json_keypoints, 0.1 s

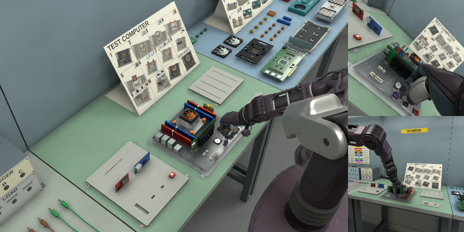R 400 -437 70, 0 1 -100, 100 -2 0, 3, tips 13 29 104, 13 50 105, 5 38 53, -8 35 47, -18 35 43. Base. Camera 43 357 1043, 41 -56 -72, -80 -60 0
{"arm": {"points": [400.3, -437.8, 189.7, 388.7, -436.9, 69.7, 411.3, -437.2, 69.7], "thumb": [12.5, 28.9, 104.3], "index": [13.4, 50.4, 105.1], "middle": [5.5, 37.8, 52.7], "ring": [-8.0, 35.4, 47.3], "little": [-18.2, 34.8, 42.9]}, "base": [0.0, 0.0, 0.000]}

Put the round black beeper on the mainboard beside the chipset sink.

{"arm": {"points": [403.5, -469.5, 187.4, 393.0, -469.2, 67.4, 413.2, -469.5, 67.4], "thumb": [13.3, 39.9, 101.0], "index": [14.9, 39.4, 101.7], "middle": [5.5, 37.8, 52.6], "ring": [-8.1, 34.7, 47.8], "little": [-17.9, 34.8, 42.8]}, "base": [0.0, -0.1, 0.000]}
